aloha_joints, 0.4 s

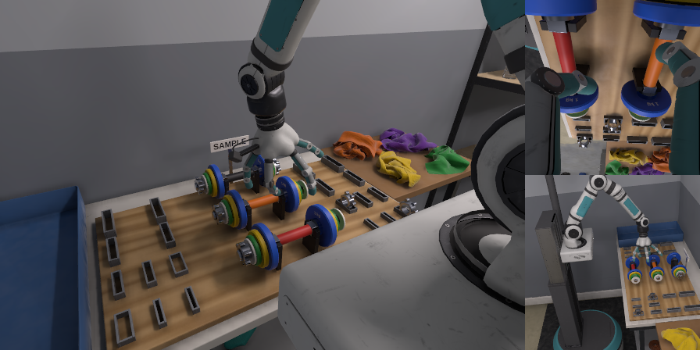R joints -6 28 118 -23 38 74, 518 -11 189, 0 -24 -97, 64 -75 18, 158, tips 0 -41 144, 78 -25 147, 69 95 129, -69 94 129, -78 -25 147. Torso joints 777. Base. Camera -9 324 561, 76 -41 -50, -46 -89 1
[-0.104, 0.482, 2.061, -0.394, 0.658, 1.300, 1.00, 0.000, -0.041, 0.144, 0.078, -0.025, 0.147, 0.069, 0.095, 0.129, -0.069, 0.094, 0.129, -0.078, -0.025, 0.147, 0.777, 0.000, 0.000, 0.000]

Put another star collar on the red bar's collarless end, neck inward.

[0.118, 0.438, 2.117, -0.217, 0.579, 0.489, 1.00, 0.000, -0.041, 0.145, 0.078, -0.025, 0.147, 0.069, 0.095, 0.129, -0.069, 0.095, 0.129, -0.077, -0.025, 0.147, 0.777, 0.000, 0.000, 0.000]
